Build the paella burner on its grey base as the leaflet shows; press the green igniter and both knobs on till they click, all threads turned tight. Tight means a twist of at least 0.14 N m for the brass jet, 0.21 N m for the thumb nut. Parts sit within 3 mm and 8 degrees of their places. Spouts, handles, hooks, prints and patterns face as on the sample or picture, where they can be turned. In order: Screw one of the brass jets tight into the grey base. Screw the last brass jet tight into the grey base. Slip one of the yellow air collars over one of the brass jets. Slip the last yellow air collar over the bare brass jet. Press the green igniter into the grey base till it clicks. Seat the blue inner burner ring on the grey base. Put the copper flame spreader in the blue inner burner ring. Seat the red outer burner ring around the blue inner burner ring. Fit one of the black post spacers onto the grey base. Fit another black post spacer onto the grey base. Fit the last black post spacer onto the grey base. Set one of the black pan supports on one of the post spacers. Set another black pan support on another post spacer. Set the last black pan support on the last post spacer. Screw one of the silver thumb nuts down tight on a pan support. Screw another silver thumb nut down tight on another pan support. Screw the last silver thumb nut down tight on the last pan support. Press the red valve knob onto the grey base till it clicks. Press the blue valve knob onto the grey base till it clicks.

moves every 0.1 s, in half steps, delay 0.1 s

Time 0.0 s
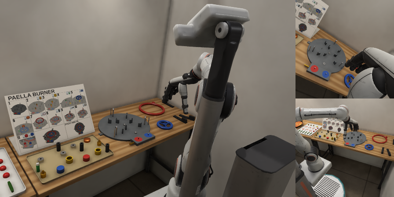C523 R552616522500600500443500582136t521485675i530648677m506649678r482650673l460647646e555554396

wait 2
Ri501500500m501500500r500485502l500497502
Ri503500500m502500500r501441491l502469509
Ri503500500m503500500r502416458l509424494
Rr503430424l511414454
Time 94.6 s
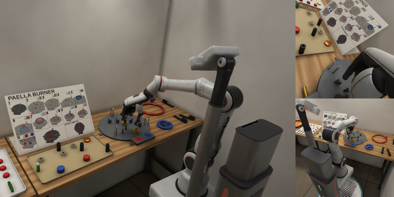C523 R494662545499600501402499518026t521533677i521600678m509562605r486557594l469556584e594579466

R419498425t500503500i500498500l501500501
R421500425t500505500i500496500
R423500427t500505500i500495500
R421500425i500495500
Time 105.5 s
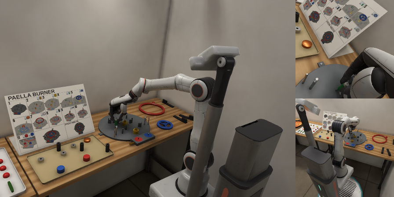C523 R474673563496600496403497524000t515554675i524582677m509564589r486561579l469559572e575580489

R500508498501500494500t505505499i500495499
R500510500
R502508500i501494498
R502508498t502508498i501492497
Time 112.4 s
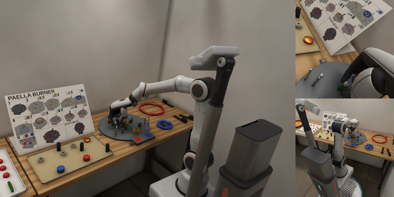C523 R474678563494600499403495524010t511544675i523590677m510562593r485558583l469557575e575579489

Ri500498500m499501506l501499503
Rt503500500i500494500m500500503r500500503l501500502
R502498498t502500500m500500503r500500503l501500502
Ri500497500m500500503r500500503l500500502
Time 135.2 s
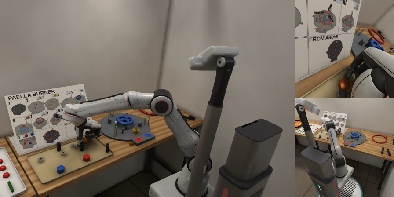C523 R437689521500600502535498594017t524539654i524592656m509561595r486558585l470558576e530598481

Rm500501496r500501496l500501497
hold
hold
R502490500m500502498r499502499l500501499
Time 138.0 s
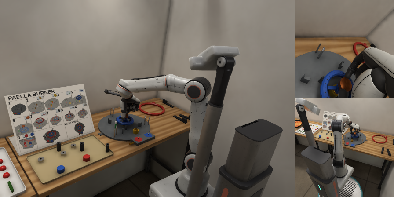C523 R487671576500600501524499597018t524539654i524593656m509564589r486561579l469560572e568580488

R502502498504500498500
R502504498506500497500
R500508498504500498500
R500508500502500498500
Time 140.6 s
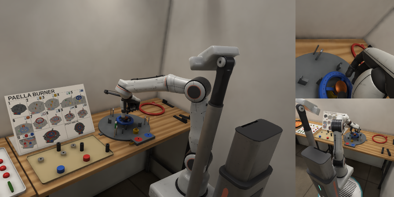C523 R488667578501600505526495597026t524533654i523600656m509562605r486558591l469557581e569580488

R558478565498526500500l500500502
R565492572498530500500r500499502
R567498578500530500500l501499501
R570498580500530500500t500502500i500499500l501499502
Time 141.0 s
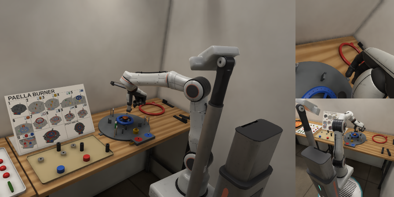C523 R501662592502600503544497590026t524533654i523600656m509562606r486557594l469557583e567581493

R569500578500530500500t501505500i501495500l501499501
R569500578500532498500
R569500578502532498500t500502500i500499500m500500499r500500499
R570498580502530500500t500505499i500497499m500500497r500501497l500500498
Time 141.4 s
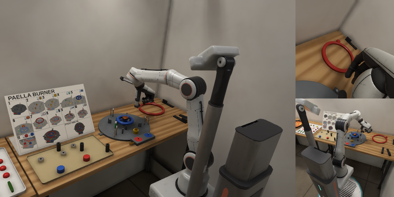C523 R513662607502600501561498579021t524537654i524596656m509562606r486557594l470555584e565583500

R569498576502530500500t500498500i500499500m500500501r499500500l500500501
R567498576500530500500t500501499i501495499m500500499r500500499l500500499
R567500578500530500500t500499501i500500501m500500502r500500502l500500501
R567500576502530500500t500503499i500497499m500500499r500500499l501500499
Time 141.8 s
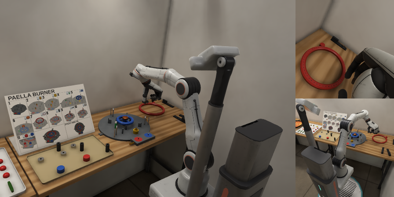C523 R530662626501600500579499561018t524538654i525593656m509562604r486557593l469555584e561590516

R569498576502530500500t500500501i500502501m500500501r500500501l501500501
R571498578502530500500i500501500
R567502574500530500500l500500501
R565506572500530500500
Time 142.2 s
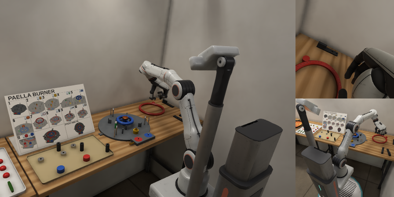C523 R543662641500600500590500544017t524539655i525594657m509562605r486557594l470555584e560598528

R554520561502524500500
R540540544502516500500
R525554528502510500500
R511560513502506498500
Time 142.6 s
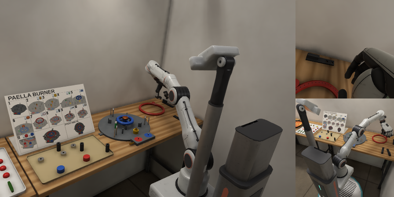C523 R555667654500600499596500527018t524539655i524594656m509562605r486557594l470555585e560612543

R504552504
R500538500502500500500
R500516498
hold
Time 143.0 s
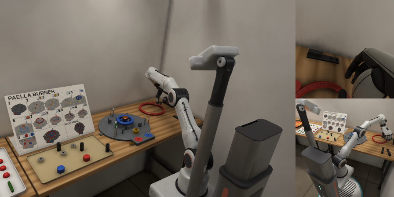C523 R557679656500600500597500524018t524539655i524594656m509562605r486557594l470555585e560615545

R500498498
hold
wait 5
R502508496
R504520496t500504500i500497500
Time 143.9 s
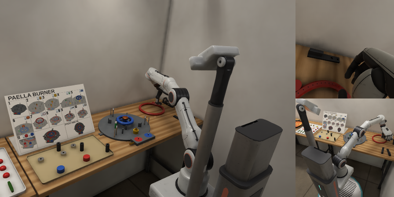C523 R557680656500600500597500524018t524539655i524594656m509562605r486557594l470555585e560614545

R506534495t500506500i500495500
R504542498
R502536498i500495500
R502524498i501495500
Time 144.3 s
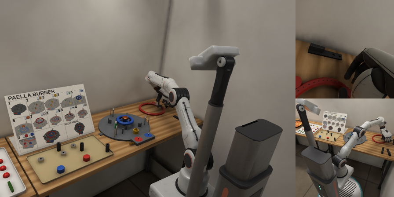C523 R557686656500600500597500524011t524544655i525591657m509562605r486557594l470555585e560614545

R502508498t500501500i501495500
Rt500502500i501495500
Rt500504500i500495500
Rt500499499i500495500
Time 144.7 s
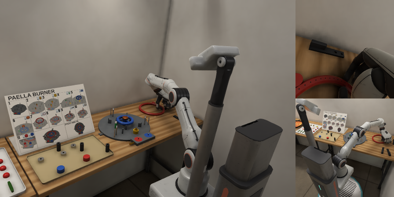C523 R558690656500600500597500524007t524545655i526585656m509562605r486557594l470555585e561614545

Ri500495500
Rt501505498i501496498r500500499l501500499
Rt502519492i503485491m500500497r500500496l501501497
Rt504529486i506476484m500500495l501501496
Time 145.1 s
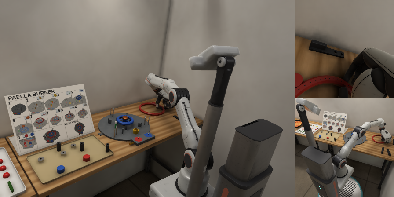C523 R558690656500600500597500524005t524545654i526581656m509562605r486557594l470555585e561614545

Rt504531483i506473481r500500496l501501496
Rt504531483i506472481m500500495r500500496l501501496
Rm500500496r500500496
R500500498t504531483i506471481m500500496r500501496l500501497
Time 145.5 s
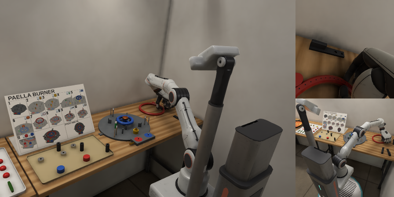C523 R557690655500600500597500524002t525548654i526581656m509562600r486557589l470557580e560614545

R500498498m500500496r500501496l500501497
R502492498498500502500i506471480m500500496r500501496l500501497
R502482500499500506500m500500496r499501496l500501497
R504464500499500512500t504531482m500501496l500501497
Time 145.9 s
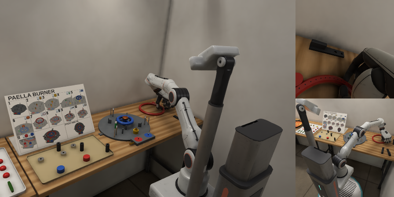C523 R557689655500600499597501524002t525549655i526581657m509562593r486558583l470558575e561614545

R504448500497500514500r499502498
R504430500497500510500
R500418498m500501498r500502498
R497412494500496504500
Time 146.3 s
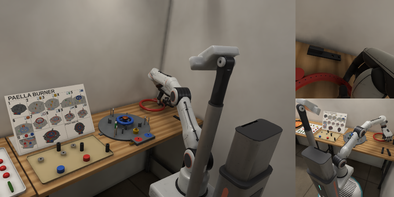C523 R558680656493600498597507524002t526549655i526581656m509563590r485560581l469559573e563613545

R493414489500490504500
R486440479498478502500
R477468472498468502500
R473488466500464502500
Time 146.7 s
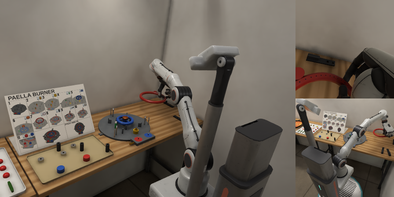C523 R556664653493600497594508532002t526549655i526581656m509564589r486561579l469559572e563609542

R473494464502462504500
R475496464500462504500
R475494466500464504500
R473496466500464502500
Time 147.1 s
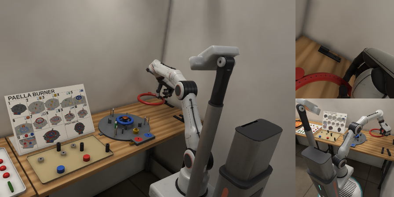C523 R550663646494600495582508557002t526549655i526581656m509564589r486561579l469559572e566597529

R473496464500462502500
R475496466498464504500
R477494466498464504500
R475494466498462504500
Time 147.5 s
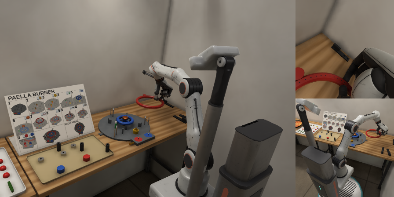C523 R544663639496600493560508579002t526549655i526581656m509564589r486561579l469559572e569588516

R473494464498462504500
R473496466498464502500
R475496466498464502500
R475496466498464504500t501531481
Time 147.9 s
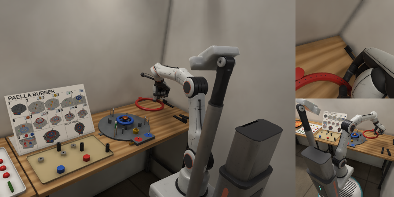C523 R538663632498600493538507592002t526549655i526581656m509564589r486561579l469559572e571585510

R477494466498464504500
R477496466498464502500
R475496466496464502500
R475496466496464502500
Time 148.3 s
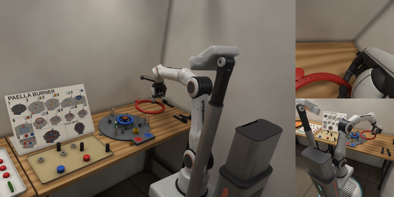C523 R532663625500600493508507599002t526549655i526581656m509564589r486561579l469559572e575582501

R475494466496464502500
R475496466496464502500
R475496466496464502500
R477496466496464502500
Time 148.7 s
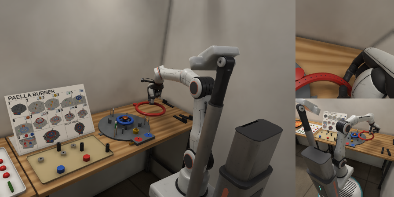C523 R526663618503600493480508598002t526549655i526581656m509564589r486561579l469559572e577581496

R477496466496464502500
R475496466496462502500
R475496464496462502500
R475496466496464502500
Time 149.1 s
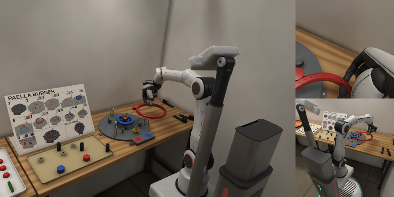C523 R521663611505600494457508590002t526549655i526581656m509564589r486561579l469559572e578580494

R475496466496464500500
R475496464496462500500
R475496464496464500500
R475498466494464501500
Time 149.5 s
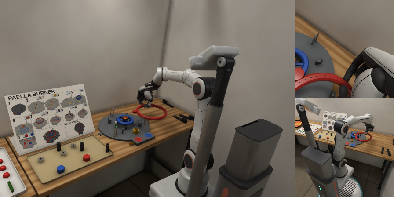C523 R515663604506600496434507575002t526549655i526581656m509564589r486561579l469559572e578580492

R475498466494464501500
R475496466496462500500
R475496464496462500500
R475496466496464498500
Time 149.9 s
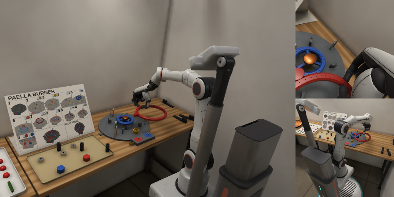C523 R509663597507600497416507553002t526549655i526581656m509564589r486561579l469559572e578580493

R475496466496464498500
R475496464496462498500
R475498464496462498500
R475496466496464498500
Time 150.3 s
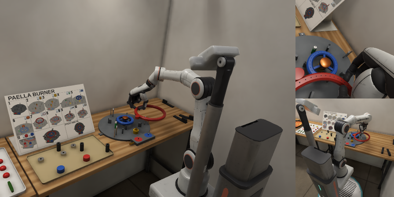C523 R504663590508600499404508528002t526549655i526581656m509564589r486561579l469559572e577580495

R475496466496464498500
R475496466496464498500
R475496466496464498500t500531480i506471480
R477498466496464498500
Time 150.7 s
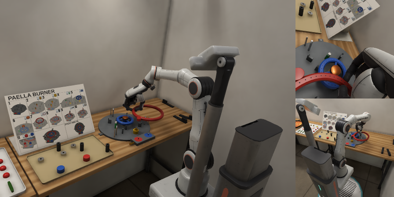C523 R498663583508600501400508500002t526549655i526581656m509564589r486561579l469559572e574581497

R477498466498464498500
R477496466498464498500
R477496466498464498500
R475496464498462498500
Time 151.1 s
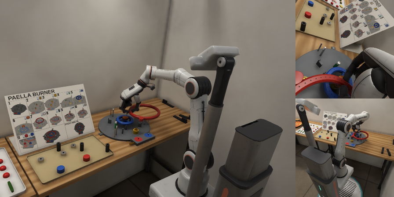C523 R492663576507600503404508473002t525549655i526581657m509564589r486561579l469559572e571582501

R475496466500462496500
R477496466500464496500
R477496466498464498500
R475496466498464498500
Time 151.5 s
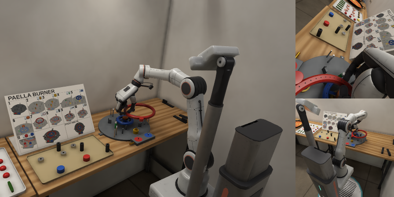C523 R486663569507600505415508447002t525549655i526581657m509564589r486561579l469559572e566584504

R477496468500464498500
R477496466500464498500
R477496466500464496500
R477500466500464496500
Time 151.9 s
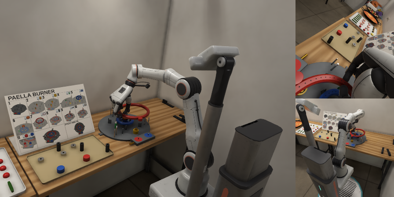C523 R481663562504600506433507426002t525549655i526581657m509564589r486561579l469559572e561586507

R477508468502466498500
R484528477502474498500
R491544485500484498500
R499542494500494498500
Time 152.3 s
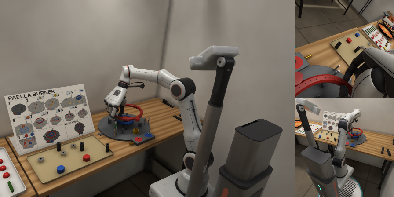C523 R475666556503600507454508412002t524549655i526581657m509564589r486561579l469559572e555589508

R502528498
hold
R502500500
hold
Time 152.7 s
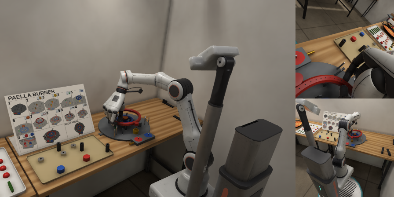C523 R475674555504600506456507410002t524549655i526581657m509564589r486561579l469559572e553590510

R502496500504500500500
hold
hold
hold
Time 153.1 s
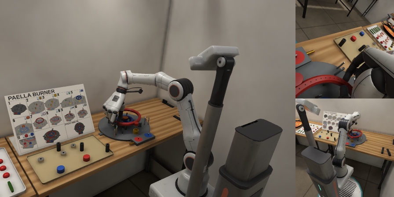C523 R475674555503600507456508410002t524549655i526581657m509564589r486561579l469559572e554590509

hold
R504496500504500498500
hold
R504494500
hold
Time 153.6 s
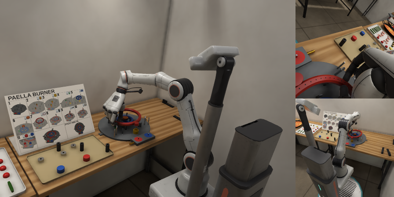C523 R475674555504600508456509411002t524549655i526581657m509564589r486561579l469559572e554590509

hold
hold
R502500500500500502500
R504502498499500506500
R504502498497500506500
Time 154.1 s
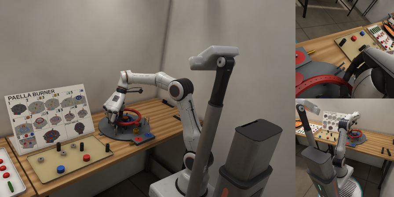C523 R475674555503600507456508410002t524549655i526581657m509564589r486561579l469559572e554590509

R504500500497498506500
hold
R502498500t503531480i505471480
R502496498
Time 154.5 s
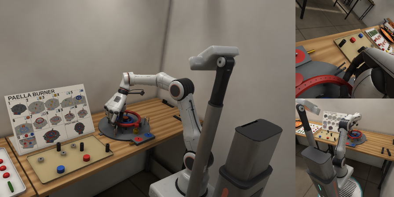C523 R475675555498600504457503410002t524549655i526581657m509564589r486561579l469559572e555590510

hold
hold
R502500498
R500504498504500498500
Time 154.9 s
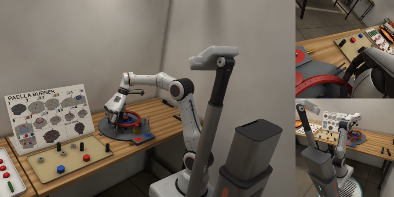C523 R475675555498600504457503410002t524549655i527581657m509564589r486561579l469559572e555590510

R500506498
R502506500504500500500
hold
hold
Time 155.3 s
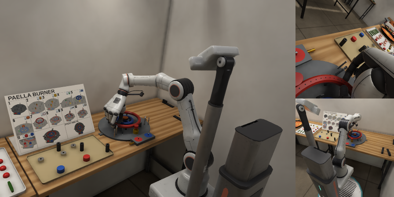C523 R475677555499600505457504410002t524549655i527581657m509564589r486561579l469559572e554590510

hold
hold
R502496500504500498500t502527483i504475484m500501500r500501499l500501499
R502498498508500495500t502524485i504478487m500501499
